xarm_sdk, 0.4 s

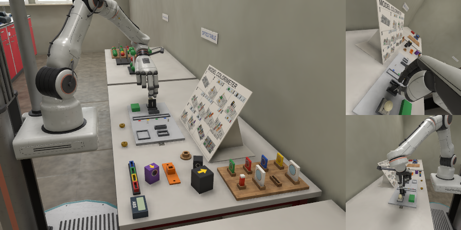R 458 274 106, -1 -11 -99, 4 -99 11, 10, tips 21 51 176, 33 83 177, 8 83 177, -14 57 86, -31 57 78. Base. Camera 248 -1117 592, 21 89 -40, 97 -23 -1
arm.set_servo_cartesian([458.4, 273.6, 105.6, 173.5, 0.6, 2.3])
arm.set_gripper_position(62)
arm.move_thumb(21.2, 51.5, 175.8)
arm.move_index(33.2, 82.6, 177.4)
arm.move_middle(8.4, 82.9, 177.3)
arm.move_ring(-13.7, 57.4, 86.1)
arm.move_little(-30.6, 57.0, 78.4)
base.move(0.0, 0.0, 0.0)

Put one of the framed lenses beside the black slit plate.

arm.set_servo_cartesian([458.4, 268.7, 112.9, 173.4, 0.6, 2.8])
arm.set_gripper_position(133)
arm.move_thumb(21.1, 44.3, 176.4)
arm.move_index(33.2, 88.6, 178.0)
arm.move_middle(9.0, 88.2, 177.4)
arm.move_ring(-13.7, 57.5, 90.8)
arm.move_little(-29.6, 55.0, 83.5)
